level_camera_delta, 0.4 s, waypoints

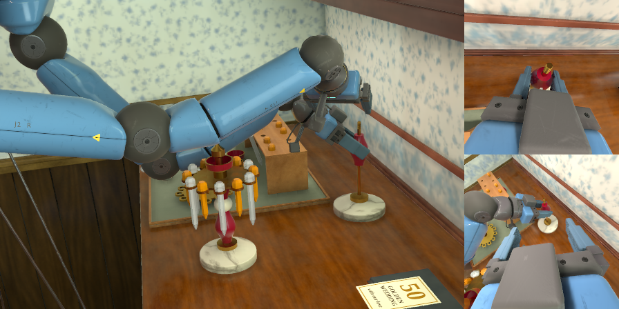R 197 326 1076, 29 61 74, 93 0 -36, 94. L 263 475 1205, 77 64 -4, -5 0 -100, 41. Base. Camera 637, -3 36 93, 100 8 0

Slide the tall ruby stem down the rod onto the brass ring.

R500500500 L500560500500500500485 B500500500
